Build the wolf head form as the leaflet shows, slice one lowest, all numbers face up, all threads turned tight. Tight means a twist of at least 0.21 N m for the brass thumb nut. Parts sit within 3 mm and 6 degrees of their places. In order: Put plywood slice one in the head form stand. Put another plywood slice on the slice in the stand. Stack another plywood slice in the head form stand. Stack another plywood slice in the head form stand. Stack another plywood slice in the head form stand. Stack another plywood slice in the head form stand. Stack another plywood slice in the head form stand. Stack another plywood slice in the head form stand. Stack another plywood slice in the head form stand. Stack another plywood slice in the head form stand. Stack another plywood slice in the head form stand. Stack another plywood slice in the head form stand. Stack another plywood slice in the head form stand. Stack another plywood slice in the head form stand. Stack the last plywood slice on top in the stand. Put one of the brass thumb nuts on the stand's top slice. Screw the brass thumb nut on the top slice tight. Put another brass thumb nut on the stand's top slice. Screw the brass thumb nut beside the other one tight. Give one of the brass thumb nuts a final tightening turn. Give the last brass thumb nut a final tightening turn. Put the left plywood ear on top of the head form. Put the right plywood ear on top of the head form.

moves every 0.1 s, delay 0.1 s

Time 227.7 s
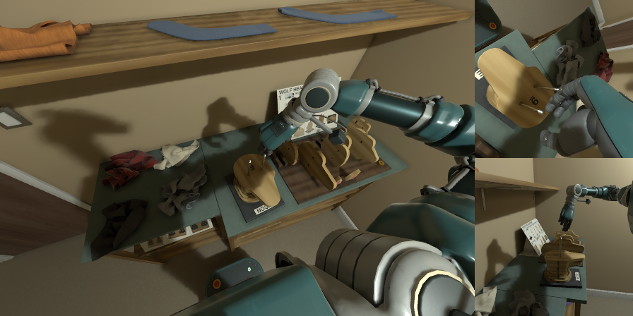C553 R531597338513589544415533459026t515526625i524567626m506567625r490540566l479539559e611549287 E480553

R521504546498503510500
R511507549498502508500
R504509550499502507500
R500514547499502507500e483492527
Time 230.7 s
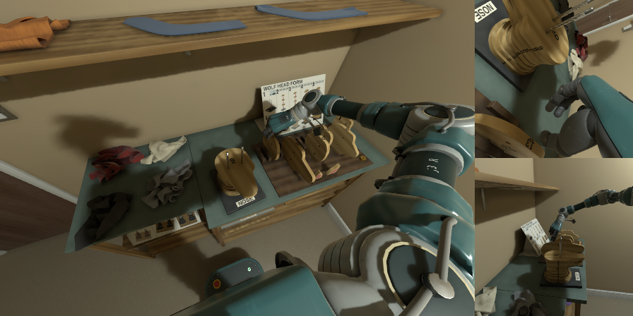C553 R539629383486592538406500466028t515525625i524568626m506568626r490540566l479539559e597554307 E480553

B464461501
B468465500
B474471500
B481479500
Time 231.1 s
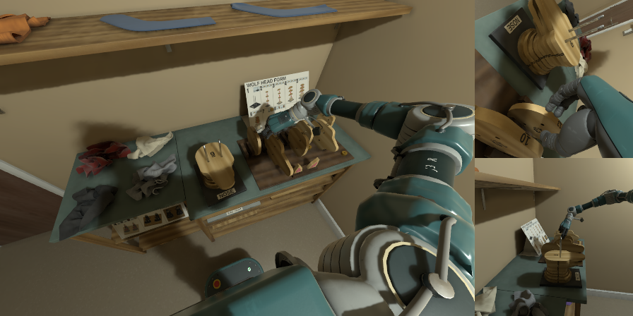C553 R538630383486592538406500466028t515525625i524568626m506568626r490540566l479539559e596554308 E480553

B489488500
hold
R497499499
hold
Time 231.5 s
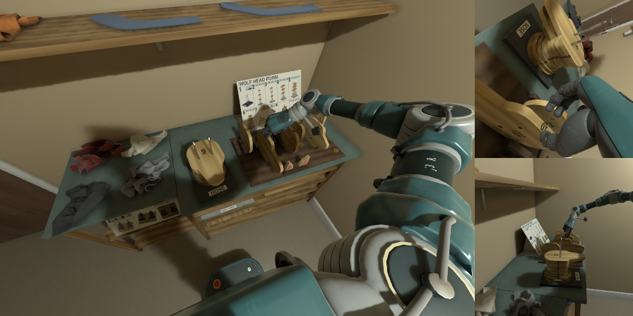C553 R538630383486592538406500466028t515525625i524568626m506568626r490540566l479539559e595554308 E480553

hold
hold
hold
hold
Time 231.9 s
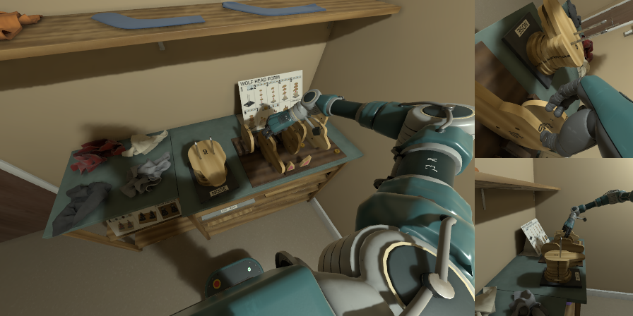C553 R539630383486592538406500466028t515525625i524568626m506568626r490540566l479539559e597554307 E480553

hold
R500504497
R502509496501500500500
R502512497
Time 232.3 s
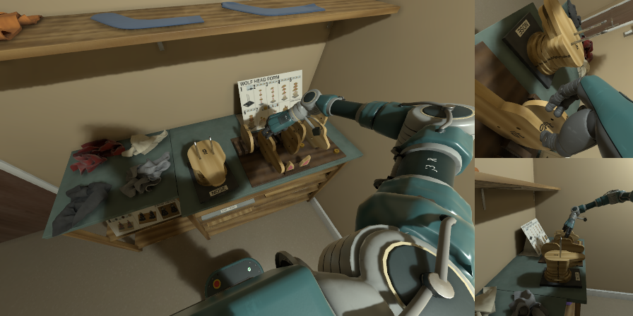C553 R539630383486592538406500466028t515525625i524568626m506568626r490540566l479539559e597554307 E480553

R501514498
R499515498
R499513498t500504500i500495500m500497500
R499508499t500506500i500493500m500495500
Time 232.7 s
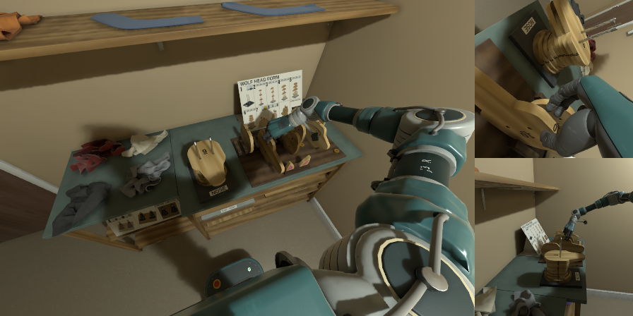C553 R540637382486591538406500466028t515525625i524568626m506568626r490540566l479539559e596557308 E480553

Rt500506500i500493500m500495500
R499500498t500505500i500493500m500494500
R499500498t500505500i500493500m500494500
Rt500501500i499498499m500494500
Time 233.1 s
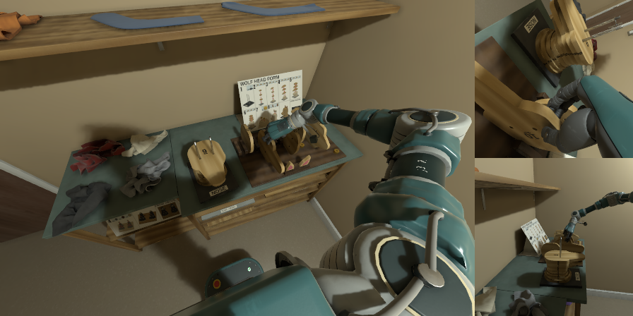C553 R540639383486591538406500466015t515531625i524561626m506562626r490540566l479539559e596558308 E480553

Rt500503499i499497498m500499499
R500500499t501511497i499493498m500497498r500500499
Rt502519494i499490497m500494497r500500497l500500498
R499498498t503523492i498487496m500491496l501500497
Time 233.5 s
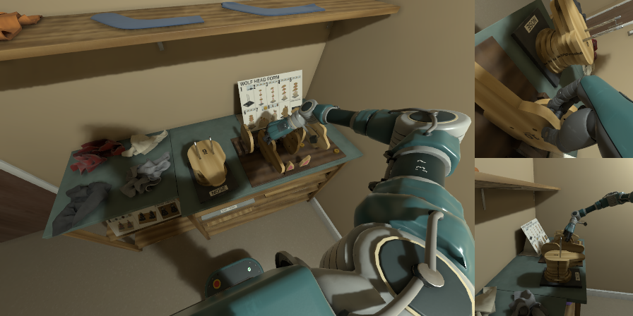C553 R540639383486591538406500466013t515531625i524559626m506559625r490540566l479539559e595558308 E480553

R499489498r500500497
R500478499t502522492m499491496r500500497l501501497
R500467499r500500497e505488497
R499462498r500500497l500500498e505487496
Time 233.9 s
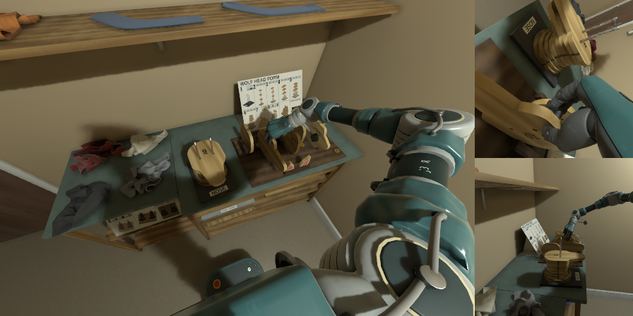C553 R540635382486591538406500466011t515533625i525558626m507559625r490540562l479539556e597557307 E480553

R499454498t503522492r500501497l500500498e507487494
R499448498e506487493
R499447499r500501498l500501498e504487495
R498451498500500499500e502489498
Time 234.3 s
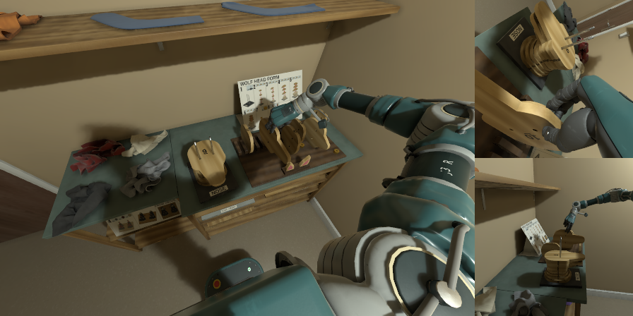C553 R540617382486591538406500466011t514533625i525558626m506559625r490541558l479540553e600551304 E480553

R497463495501500496500e502490497
R494476491503500493500r499501499l500501499
R490487486505499489500
R487492482506499485500
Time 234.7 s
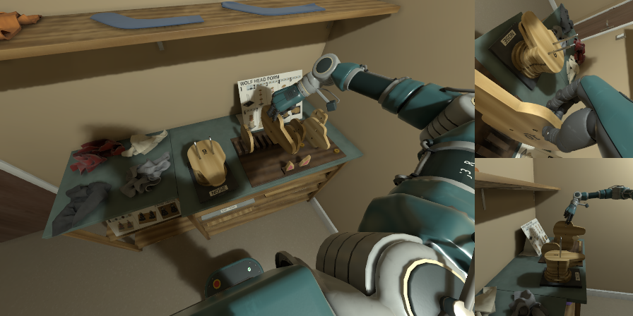C553 R539601381491591540406506466011t514533625i525558626m506559625r490541557l478541552e601546301 E480553

R485495480507499483500t504522492r500501499
R485495480508499482500
R485495479508499482500
R485495479507499482500
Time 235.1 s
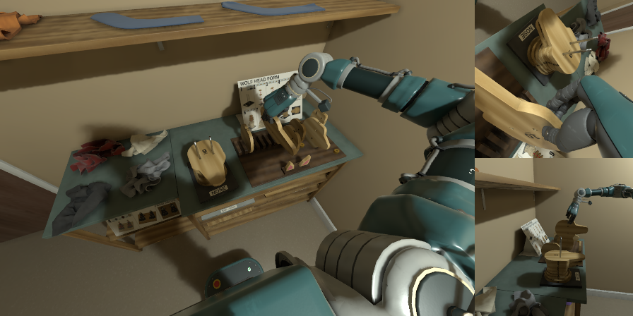C553 R534599374511586549411531466011t515533625i525558626m506559625r490542556l478542551e602543301 E480553

R485496479507500482500
R486496480508500482500e488486511
R486496480508499483500
R485496479507499482500
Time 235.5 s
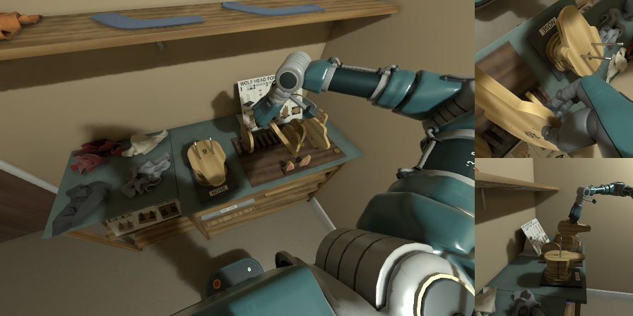C553 R529597366533575558423557471011t515533625i525558626m506559625r490542556l478542551e598538305 E480553

R485497479507499482500
R485496479508499482500
R485497478508499482500
R484499476507500482500e463482521
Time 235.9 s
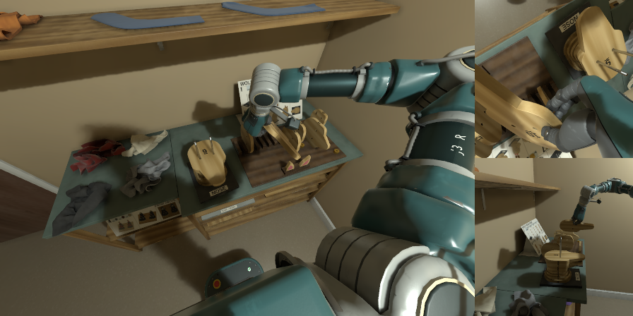C553 R524595358549557566441577477011t515532625i525558626m506558625r490542556l478542551e588532313 E480553

R483500474507500482500
R482500473508499482500
R481501472508499482500
R481502472508499482500
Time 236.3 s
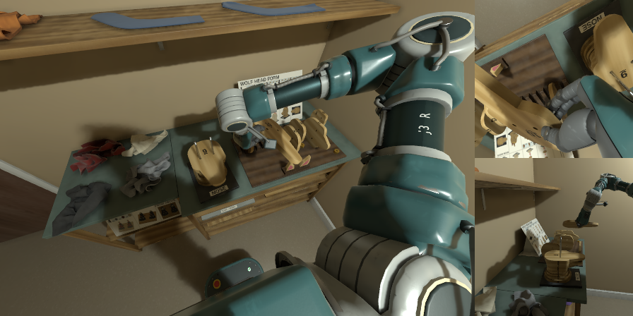C553 R517594348560535572464592486011t516532625i525558626m506558625r490542556l478542551e569526322 E480553

R481502471507500482500
R482502471507500482500e434500510
R482502472507499482500e430494502
R483502474507499483500t501522492i496487495m500493497r500501500e429489494
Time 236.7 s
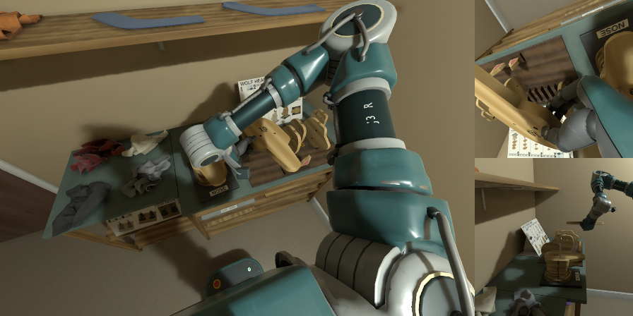C553 R510595337566510575489599496011t516532625i525558626m506558625r490542556l478542551e543524328 E480553

R486501478506500487500e441490490
R490500484505500490500e459497492
R496500491e480502496
R499500497501500498500
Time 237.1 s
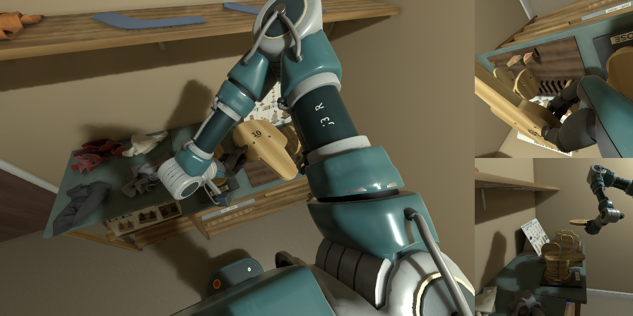C553 R504595328565491576509599505011t515532625i524558626m507558625r490543556l478542551e518521326 E480553

hold
hold
R499499498 B501501500
B505506500
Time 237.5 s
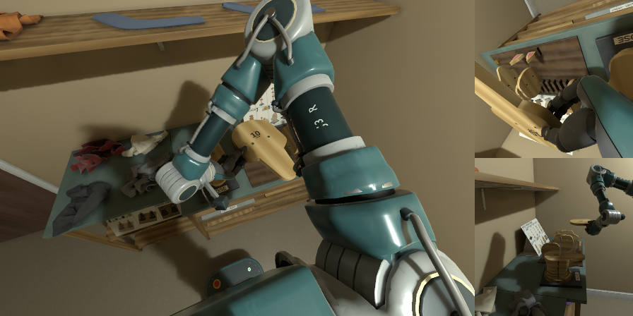C553 R504595328565489576510599505011t515532625i523558626m507558625r490543556l478542551e516522325 E480553

B513515500
B522525500
B530535501
B536542501
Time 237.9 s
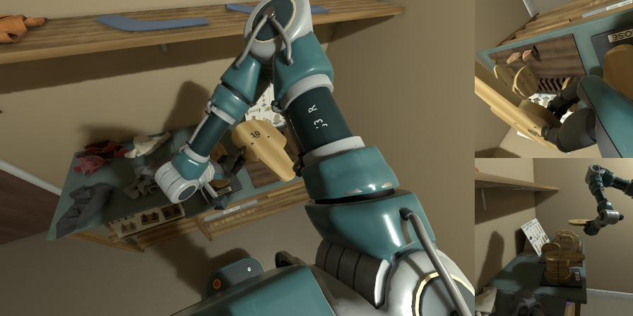C553 R503595328565489576510599505011t515532625i523558626m507558625r490543556l478542551e514522326 E480553

B540546501
B541548501
B540547501
B537542501
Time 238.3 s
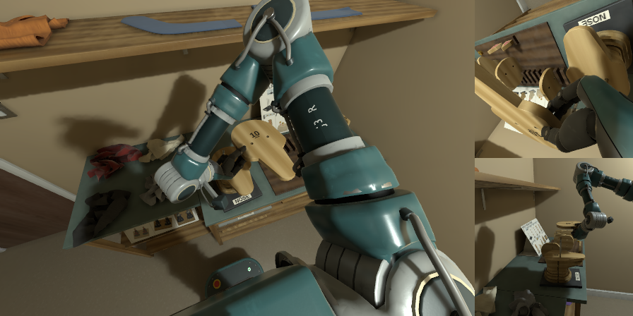C553 R504595328565489576511599505011t515532625i523558626m507558625r490543556l478542551e516522325 E480553

B532536501
B524528501
B515518500
Rt500522492m499494498 B507508500
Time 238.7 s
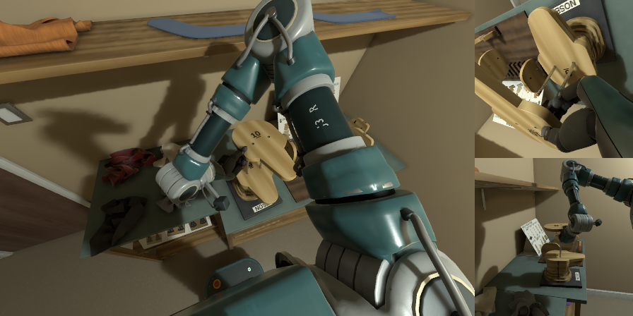C553 R505595327565489576511599505011t515532625i523558626m507558625r490543556l478542551e518521325 E480553

hold
hold
hold
hold
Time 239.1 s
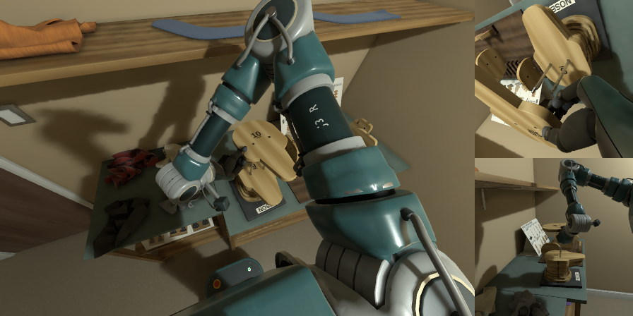C553 R504595327565489576510599505011t514532625i523558626m506558625r490543556l478542551e517521325 E480553

hold
hold
hold
hold
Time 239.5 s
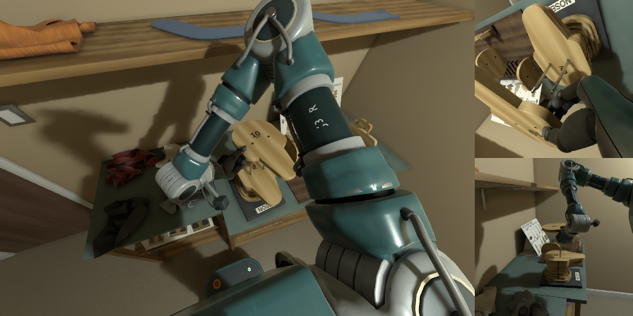C553 R504595328565489576510599505011t514532625i523558626m506558625r490543556l478542551e517522325 E480553

Ri498488496
R499500499
R499509499501502501500
R500519498501504503500
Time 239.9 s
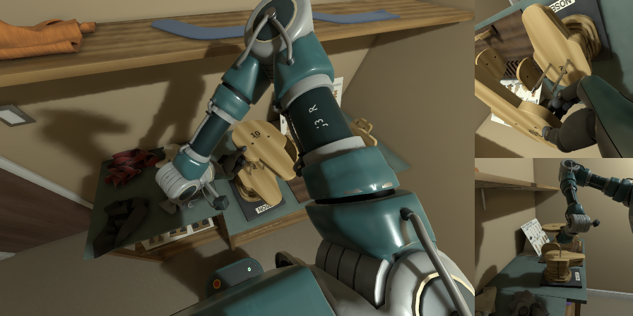C553 R504595328565489575510599505011t514533625i523558626m506558625r490543556l478542551e517522325 E480553

R500523498500505504500
R500521499501504504500
R500517499
R500513498500501501500
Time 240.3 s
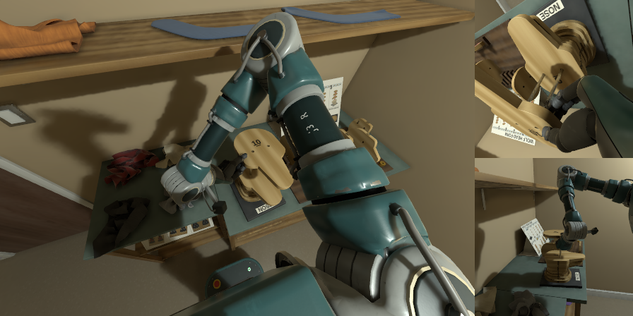C553 R504604328570493571505600505011t514533625i523558626m506558625r490543556l478542551e516528327 E480553

R500507498
hold
hold
hold
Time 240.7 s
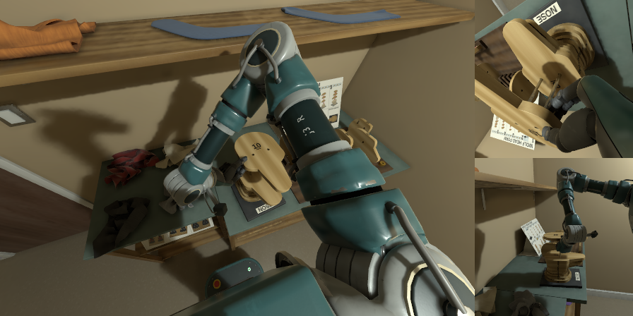C553 R505608328571494570504600505011t514533625i523558626m506558625r490543556l478542551e515531328 E480553

R499501498500500498500
R498504498
R498506498
R499506499
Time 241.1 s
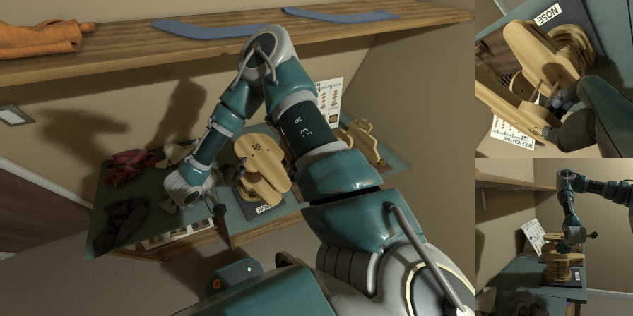C553 R504609327571493571505600505011t514533625i523558626m506558625r490543556l478542551e514532328 E480553

R500504498
hold
hold
R499499499
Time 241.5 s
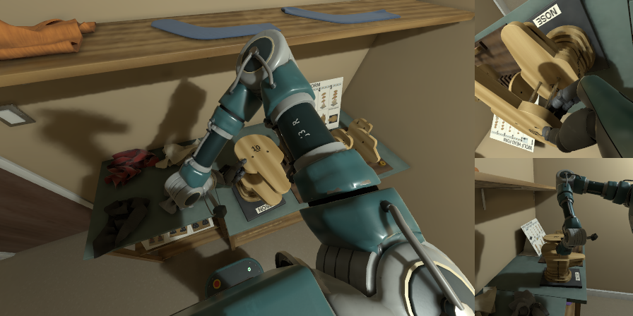C553 R504611327571493570505600505011t514533625i523558626m506559625r490543556l478542551e513534328 E480553

hold
hold
R499502499500500500500
R499519499496500506500
R499537499492499512500e519523509
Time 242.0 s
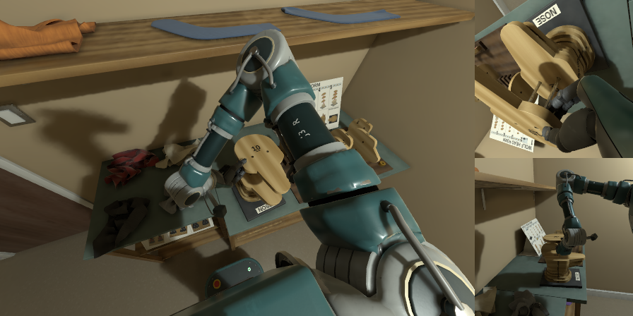C553 R504611328571493570505600505011t514533625i523558626m506559625r490543556l478542551e514534328 E480553

R499543498490499515500e529532511
R499539498490500515500
R499523498491500512500
R498508498493500510500t502516495i499490497m500493497
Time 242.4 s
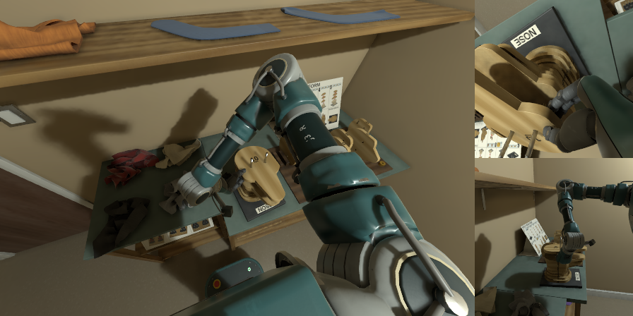C553 R504629327570516570485599492011t513534624i524559627m506560626r490543556l478542551e523545332 E480553

R498500498494500508500t501505499i500497499m500497499
R497499497495500506500t500499500i499500500m500500499
R497499497495500505500t500498500i499501500m500500499
R497500497495500504500t500501500i499499500
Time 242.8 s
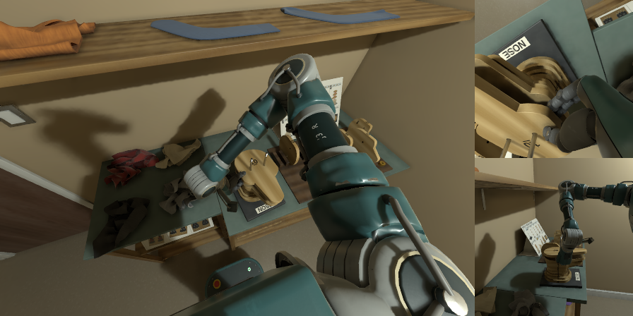C553 R503631327567531568474595483013t513533624i524560627m506561627r490543556l478542551e531544333 E480553

R498500497496500504500t500501500i500500499
R499500497496500504500t500497500i500503499m499503500
R498499497496500505500t501495499i500507498m499505499r500500503l500499503
R498499498496500504500t502496499m500504499r500498506
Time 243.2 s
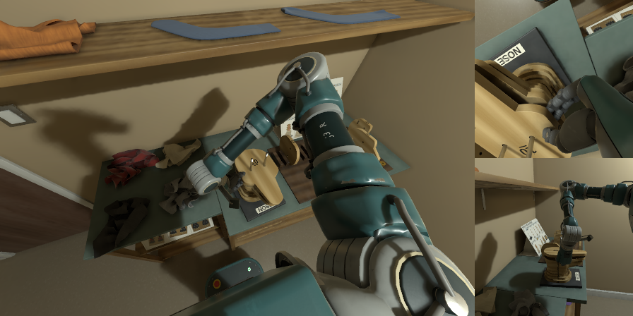C553 R503632327564539566468592477016t513531625i524562626m506562626r490543556l478542551e536544333 E480553

R498500498496500504500t502500500m501501500r500499504l501497504
R498501498496500504500i500500499m501499500r500497504l501499504
R498502497495500504500i500498499r500498504l501499504
R498504497495500504500i500497499
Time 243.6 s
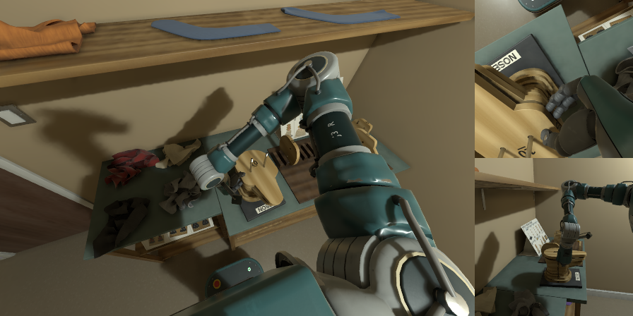C553 R502632326561547563462588471024t515528624i524568625m507565625r490541562l479539556e541543333 E480553

R498505498496500505500i500497500r500500502l500500502
R498505498496500504500t500502500i500501501m500498500r500501502
R498503497496500504500i500498501l500500501
R498501498496500504500i500497501
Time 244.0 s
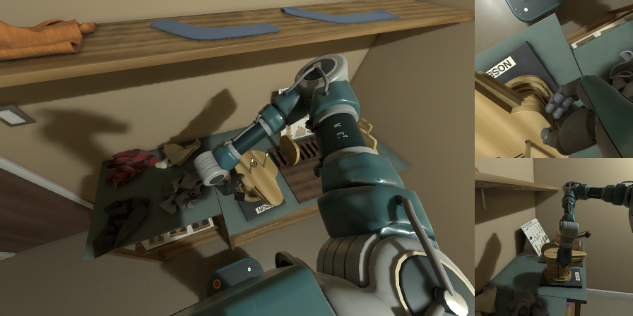C553 R501635325558555559456583465021t515529624i524566625m507564625r490540565l479539559e545545332 E480553

R499499498496500504500t500504499i500498500m500498499r500500499
R500498499496500504500t500501500i500498500m499500500r500499500
R500498499497500503500t500499500
hold
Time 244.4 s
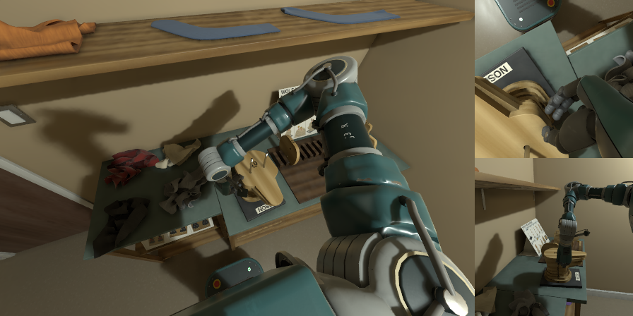C553 R501635325555562556452578460016t515532624i524564625m506562625r490540566l479539559e550545332 E480553

Rt500499500r500501500
Rm501500500
R498498498t500497500i500503500m501503500
R495490496t500495500i500505500m500504500
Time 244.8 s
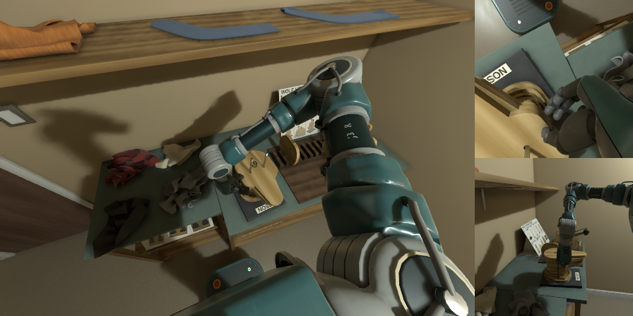C553 R501635325554564555451577459017t515531624i524563625m506563625r490540566l479539559e551545332 E480553

R491479494500500501500t500496500i500504500m500504500
R491467495500501505500
R495457497499502509500
R501449500498503513500
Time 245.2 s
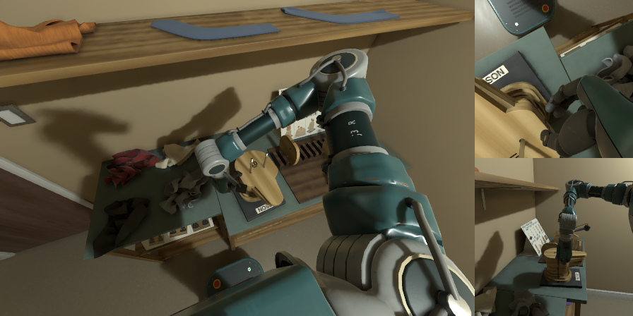C553 R498627324552565555448575459026t515527624i524567626m506567625r490541566l479539559e552540331 E480553

R506447502497503515500
R517452507497503516500
R529461513497503516500
R541474519497503515500
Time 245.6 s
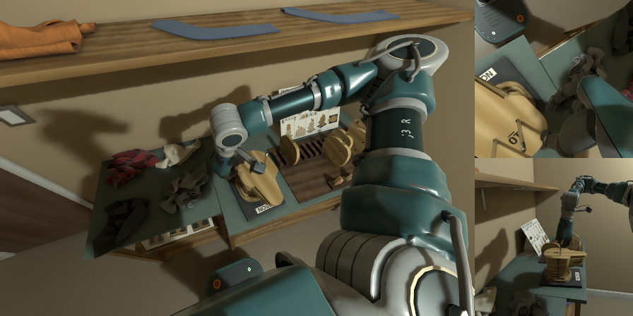C553 R500606325539577550432561459026t515526624i524567626m506568625r490541566l479539559e574533322 E480553

R547486522497503513500
R550493523498503511500
R550495523498503511500
R549495524498502511500
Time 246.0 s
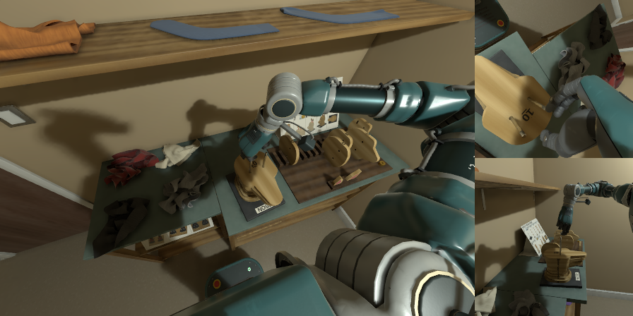C553 R519598334523586546419543460026t515526624i524567626m506568625r490541566l479539559e602542301 E480553

R548496527498502511500e524524459
R544498532499502510500
R539500538499502509500
R533503543499502508500
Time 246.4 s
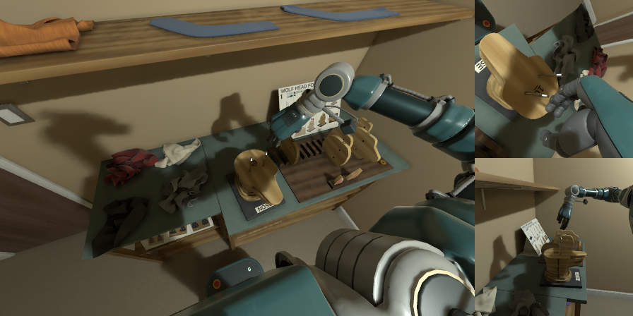C553 R539595347510590543412528462026t515526624i524567626m506568625r490541566l479539559e613550284 E480553

R529507546499502507500
R527507547499501506500
R525508546499501506500e487491523
R521513544499501506500e484491525
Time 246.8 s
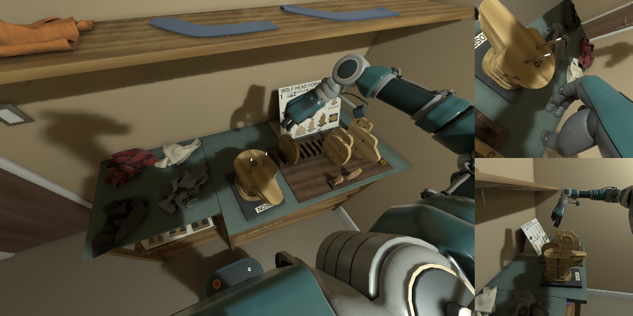C553 R552598366500591540408516464026t515526624i524567626m506568625r490541566l479539559e611549288 E480553

R516521541500502506500t500499500i500501500m500501500e481494529
R507533534500502505500
R499542527500501505500
R494547521500501504500
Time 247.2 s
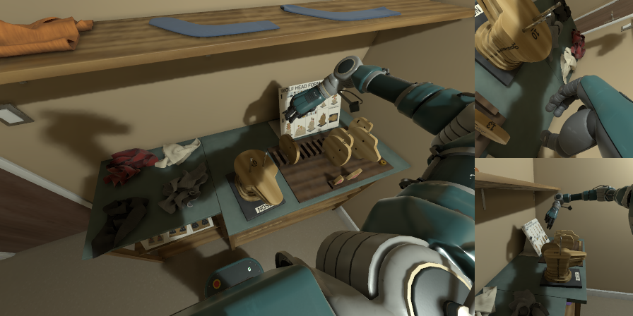C553 R559607384493592539407507465027t515526624i524568626m506568625r490541566l479539559e603547299 E480553

R493545518500501504500
R493537514
R495528509501501502500e485521513
R496514504
